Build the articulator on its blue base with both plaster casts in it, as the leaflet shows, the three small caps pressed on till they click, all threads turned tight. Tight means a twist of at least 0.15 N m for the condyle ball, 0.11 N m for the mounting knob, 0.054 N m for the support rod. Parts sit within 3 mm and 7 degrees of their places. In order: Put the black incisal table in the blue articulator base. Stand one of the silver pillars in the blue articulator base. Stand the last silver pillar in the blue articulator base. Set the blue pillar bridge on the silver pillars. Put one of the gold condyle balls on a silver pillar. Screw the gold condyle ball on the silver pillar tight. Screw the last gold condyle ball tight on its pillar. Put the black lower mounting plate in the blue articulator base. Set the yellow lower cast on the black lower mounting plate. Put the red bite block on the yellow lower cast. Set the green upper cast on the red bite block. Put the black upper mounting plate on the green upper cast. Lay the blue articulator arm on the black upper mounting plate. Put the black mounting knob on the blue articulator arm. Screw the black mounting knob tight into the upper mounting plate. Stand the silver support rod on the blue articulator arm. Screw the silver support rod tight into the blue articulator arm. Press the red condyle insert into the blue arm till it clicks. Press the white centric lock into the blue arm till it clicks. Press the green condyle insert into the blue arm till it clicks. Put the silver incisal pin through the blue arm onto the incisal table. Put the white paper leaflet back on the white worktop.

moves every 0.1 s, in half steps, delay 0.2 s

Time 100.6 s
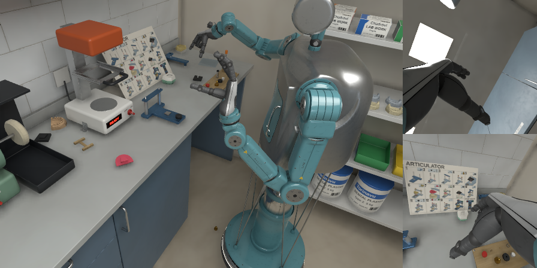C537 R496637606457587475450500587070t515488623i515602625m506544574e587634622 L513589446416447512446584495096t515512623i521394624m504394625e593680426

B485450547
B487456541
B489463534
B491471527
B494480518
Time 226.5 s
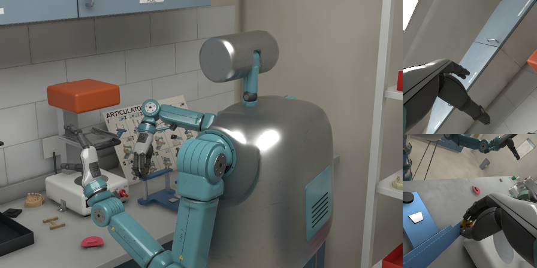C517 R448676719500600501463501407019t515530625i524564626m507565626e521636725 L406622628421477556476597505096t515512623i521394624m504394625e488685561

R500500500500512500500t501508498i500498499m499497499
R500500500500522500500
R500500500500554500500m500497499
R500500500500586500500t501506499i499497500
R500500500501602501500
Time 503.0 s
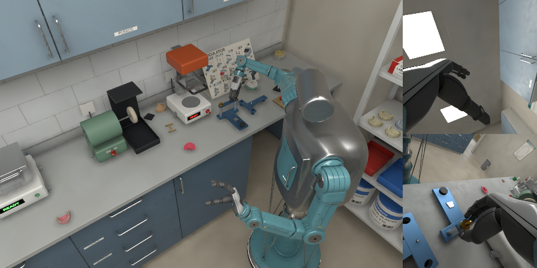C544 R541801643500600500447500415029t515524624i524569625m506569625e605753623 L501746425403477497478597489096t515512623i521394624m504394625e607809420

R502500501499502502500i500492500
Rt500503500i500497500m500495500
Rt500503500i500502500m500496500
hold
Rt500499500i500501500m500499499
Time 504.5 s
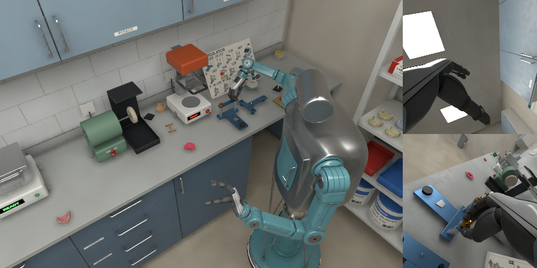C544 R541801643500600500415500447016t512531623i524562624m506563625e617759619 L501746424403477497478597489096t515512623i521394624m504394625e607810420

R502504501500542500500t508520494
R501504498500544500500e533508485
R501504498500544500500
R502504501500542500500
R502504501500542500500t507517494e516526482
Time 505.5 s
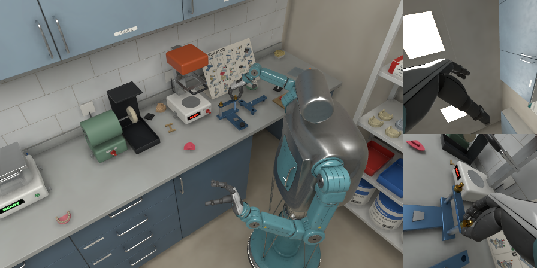C544 R541801643500600500402500522014t513532624i525561625m505562626e630767612 L501746424403478497478597489096t515512623i521394624m504394625e607810420

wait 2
Rt507512496i498495498m500491496
Rt503504499i499498500m500497499
Rt500499500i500501500m500501500
Rt500499500i500501500m500501500
Rt500498500i500501500m500501500
Rt500498500i500501500m500502500
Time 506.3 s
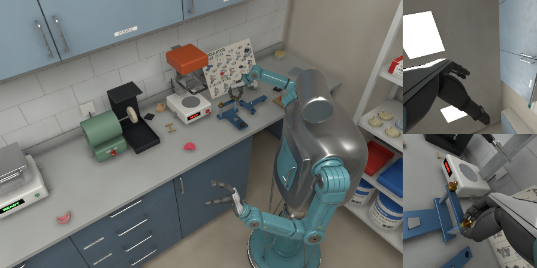C544 R541801643499600500406499533018t512531624i525564625m506564626e631767611 L501746425403477497478597489096t515512623i521394624m504394625e607810420

Rt501494500i500505500m500506500
Rt502492500i500509500m500509499
Ri499510500m501506499
R499500502i499509500
R499498502t501498501i498507500
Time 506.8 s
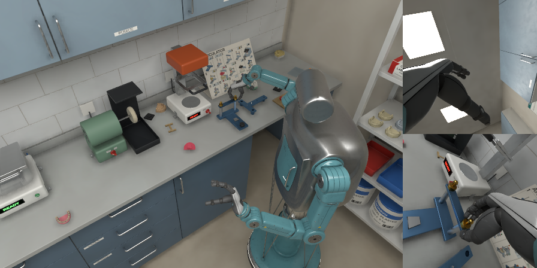C544 R542802643500600500406500533034t514523624i525571625m506572625e631767611 L501746425403477497478597489096t515512623i521394624m504394625e607810420

R500480500i498504500
R501458498i500497500
R504436493500494500500i501495500
R510426485500486500500
R521436463500476500500
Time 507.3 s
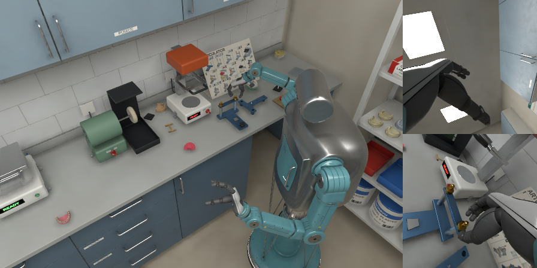C544 R542793643499600500405499532038t515521625i524574625m507573625e630765613 L501746425403477497478597489096t515512623i521394624m504394625e607810420

R534452441500468500500e513512487
R544470431501464498500e518530476
R547482425498464499500
R546488423498464499500i500500501
R547488425498464499500
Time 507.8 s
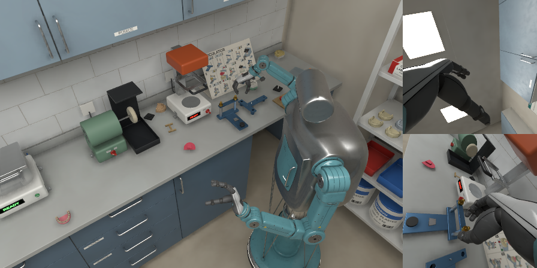C544 R552781628499600501400499504037t515521625i524573625m507573625e634768609 L501746425403477497478597489096t515512623i521394624m504394625e607809420

R543488432498468499500
R535490444498472499500
R519494467498484499500
hold
R501502498
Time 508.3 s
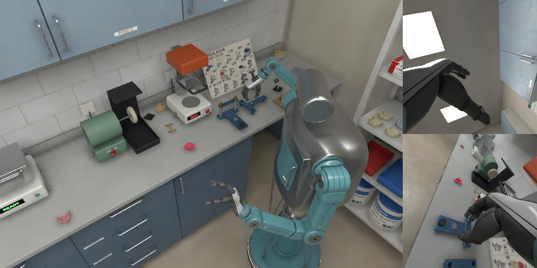C544 R562778612499600501402500478037t515521625i524573626m507573625e640771603 L501746425403477497478597489096t515512623i521394624m504394625e607809420

hold
R500500500
B504501499
B510503498
B517505497
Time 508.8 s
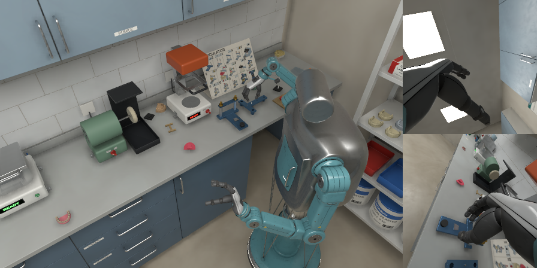C544 R562779612500600500402500478037t515521625i524573626m507573625e640771603 L500746425403477497478597489096t515512623i521394624m504394625e606809420

B523507496
B530509495
B536510494
B541512493
B546514492
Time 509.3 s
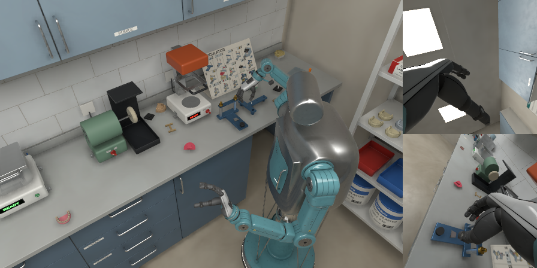C544 R550779607500600500402500480037t515521625i524573626m507573625e628771597 L485746421403477499478597489096t515512623i521394624m504394625e591809414

B551515491
B556515490
B559516490
B562518490
B564519489
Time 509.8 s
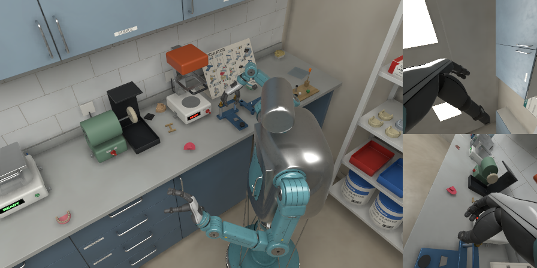C544 R525779599500600500401500483037t515521625i524573626m507573625e603771586 L454746415403478502477597490096t515512623i521394624m504394625e560809405

B566519488
B567518488
B567518488
B566519489
B565519489
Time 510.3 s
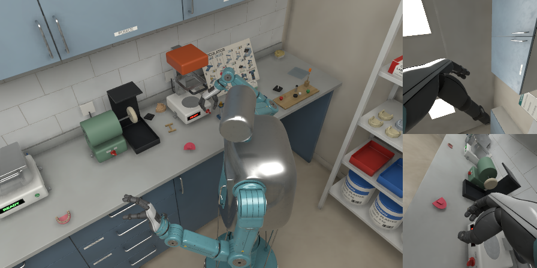C544 R494779589500600500401500488037t515521625i524573626m507573625e571771573 L414746409403478507477597491096t515512623i521394624m504394625e520809394

B563518489
B561517489
B558516490
B554515491
B549514491
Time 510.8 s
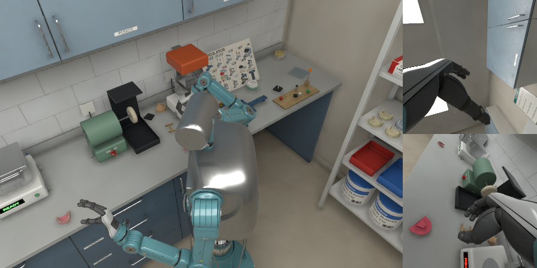C544 R464779582500600500400500492037t515521625i524573626m507573625e540771562 L377747405403478511477597492096t515512623i521394624m504394625e481809385

B544513492
B539511493
B533510494
B527508496
B520506497
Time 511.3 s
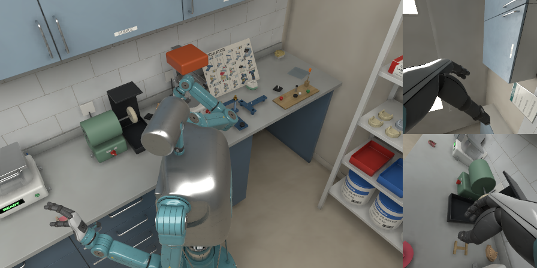C544 R443779577500600500400500495037t515521625i524573626m507573625e519771555 L351747403403478514477597493096t515512623i521394624m504394625e455809380

B514504497
B507502498
hold
hold
R506522506500508500500t500498500i500502500m500502501
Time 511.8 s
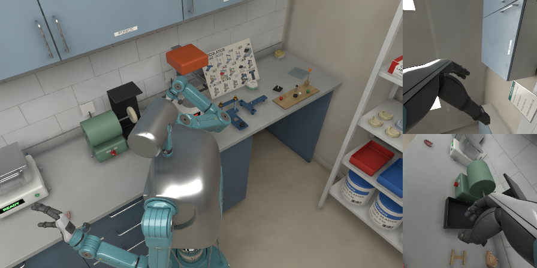C544 R437779576500600500400500496037t515521625i524573626m507573625e513771553 L344747402404478514476597493096t515512623i521394624m504394625e448809379

R504546512500518500500t500492500i500508500m500508501
R507562516500526500500t500487500i500513500m500513500
R509570520500530500500
R511574521500530500500
R511574521500530500500
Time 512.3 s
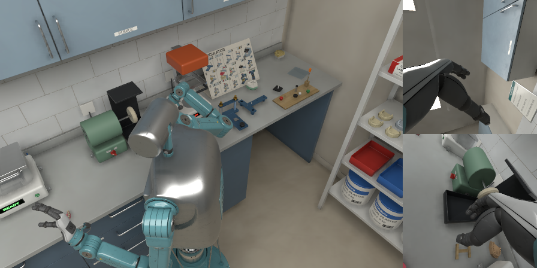C544 R439791579500600500401500513059t515510625i524584626m507585626e516776545 L344746402404478514476597493096t515512623i521394624m504394625e448809379

R509572520500530500500
R507568516502528501500
R504556509502518501500
R503540502500508500500
R500520500500504500500
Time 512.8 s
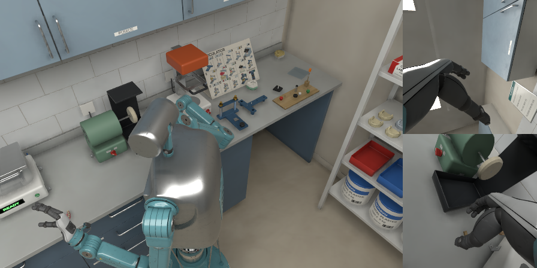C544 R441810584500600500407500537063t515508625i524586626m507586625e516784534 L344746402404478514476597493096t515512623i521394624m504394625e448809379

R500506500
R500500500
hold
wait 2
R489506514
R477512533
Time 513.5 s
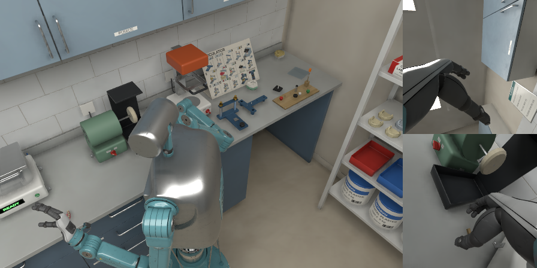C544 R441812584500600500408500539063t515508625i524586626m507586625e516785533 L344746402404477514476597493096t515512623i521394624m504394625e448809379

R466518550
R458520559
R453516563
R451510566
R453504567
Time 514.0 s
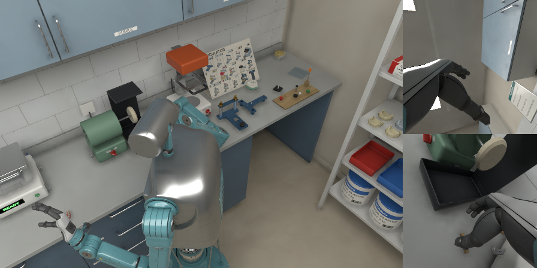C544 R433816595500600499408500539063t515508625i524586626m507586625e507786545 L344746402404477514476597493096t515512623i521394624m504394625e448809379

R453502567
R451500566
R451500566
R451500566
R450500565
